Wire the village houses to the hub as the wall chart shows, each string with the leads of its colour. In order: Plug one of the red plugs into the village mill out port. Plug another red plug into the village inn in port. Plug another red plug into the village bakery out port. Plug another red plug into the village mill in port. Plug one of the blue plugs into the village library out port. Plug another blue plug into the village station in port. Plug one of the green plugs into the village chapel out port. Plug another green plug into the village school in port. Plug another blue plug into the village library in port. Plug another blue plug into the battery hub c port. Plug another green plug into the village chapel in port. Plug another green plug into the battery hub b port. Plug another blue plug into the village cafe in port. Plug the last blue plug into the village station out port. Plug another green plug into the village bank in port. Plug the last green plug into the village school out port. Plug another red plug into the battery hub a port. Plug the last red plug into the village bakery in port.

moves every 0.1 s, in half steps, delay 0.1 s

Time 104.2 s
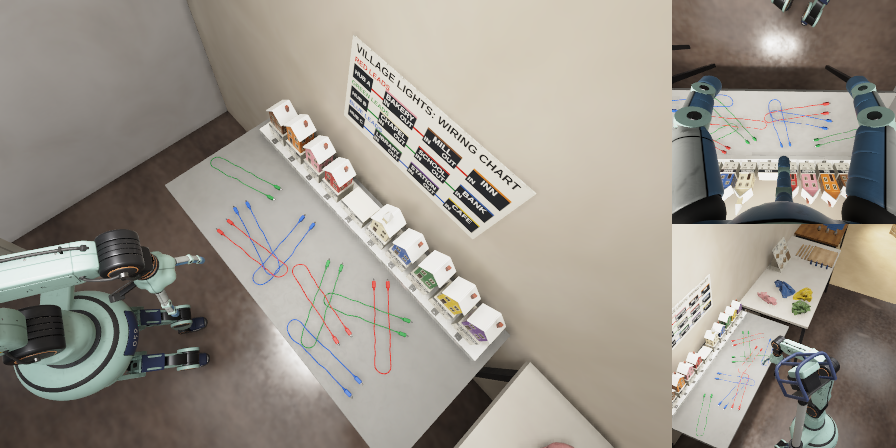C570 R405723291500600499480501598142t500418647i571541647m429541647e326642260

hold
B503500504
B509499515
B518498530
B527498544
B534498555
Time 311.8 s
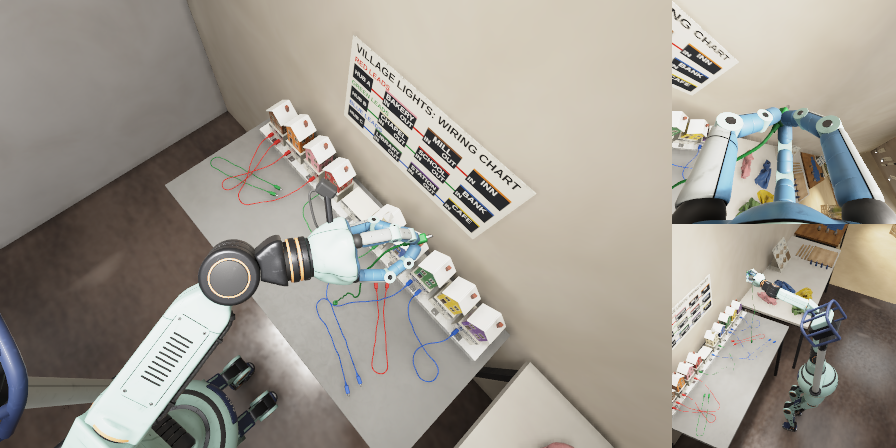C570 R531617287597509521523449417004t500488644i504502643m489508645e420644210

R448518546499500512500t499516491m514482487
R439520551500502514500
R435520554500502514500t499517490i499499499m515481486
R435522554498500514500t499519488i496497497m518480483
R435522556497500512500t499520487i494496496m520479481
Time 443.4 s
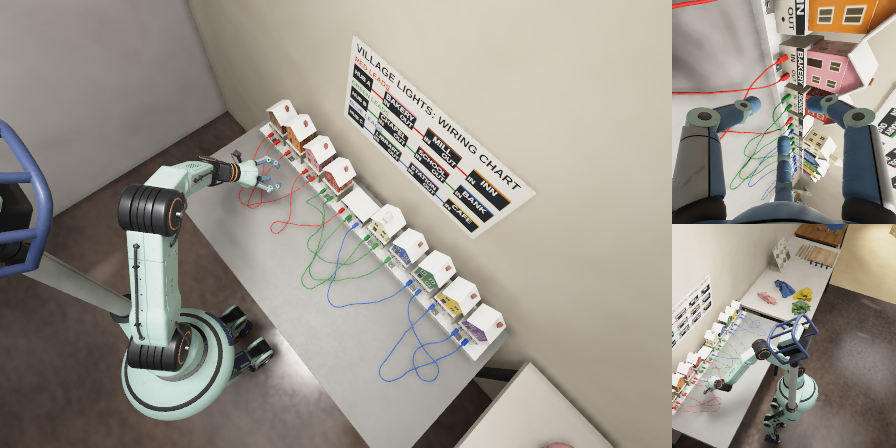C570 R456773395572564528569429484059t500462646i533519647m468519646e411669318

hold
hold
hold
hold
hold
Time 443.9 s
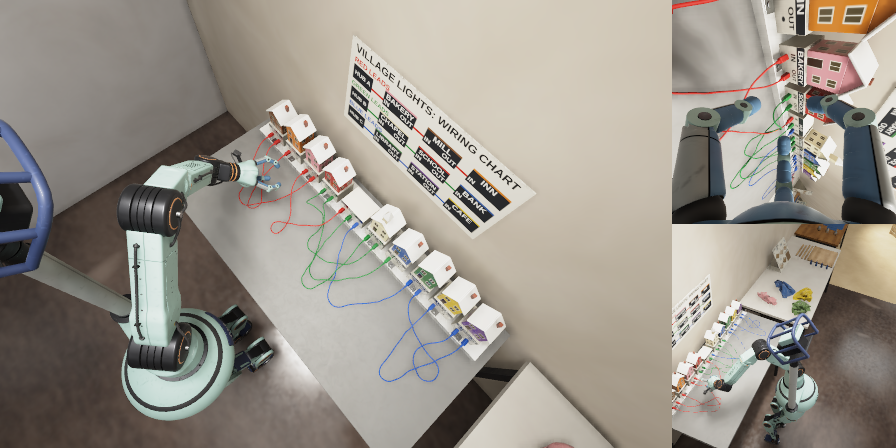C570 R456773396572564528569429484059t500462646i533519647m468519646e411669318

hold
hold
hold
hold
hold
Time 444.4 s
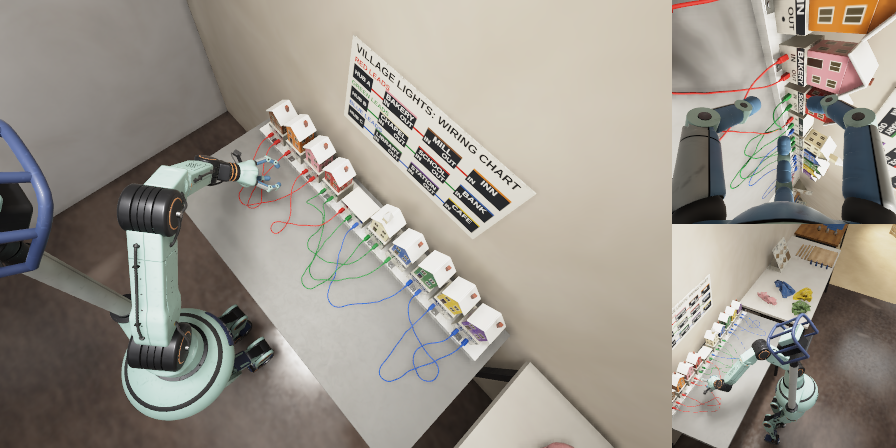C570 R456773396572564528569429484059t500462646i533519647m468519646e411669318

done
